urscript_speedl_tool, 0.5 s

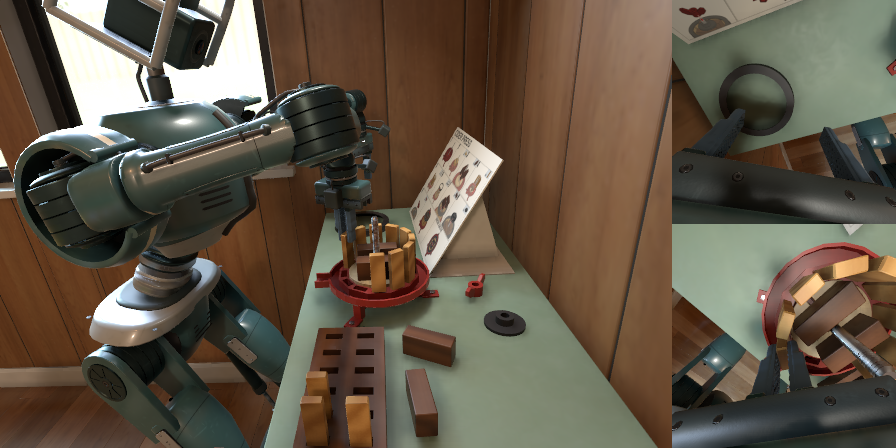R -10 346 780, 1 100 1, 82 0 -57, 11. L 34 311 1081, 1 100 -1, -57 0 -82, 91. Base. Camera 480, -4 38 93, 100 10 0

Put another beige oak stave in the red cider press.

speedl(in_tool([0.000, 0.000, 0.000, 0.00, 0.00, 0.00]), a=5) # right
rq_move(195) # right
speedl(in_tool([0.000, 0.000, 0.000, 0.00, 0.00, 0.00]), a=5) # left
rq_move(43) # left
set_base([0.000, 0.000, 0.000])
